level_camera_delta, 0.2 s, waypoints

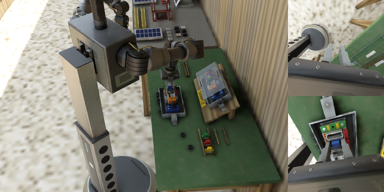R 105 1245 1556, 0 100 -1, 100 0 4, 30. L -193 1101 1834, 0 100 0, 86 0 52, 20. Base. Camera 1329, -3 65 76, 100 5 0

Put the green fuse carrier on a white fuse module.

R505474489500500500503 L500500500 B500500500
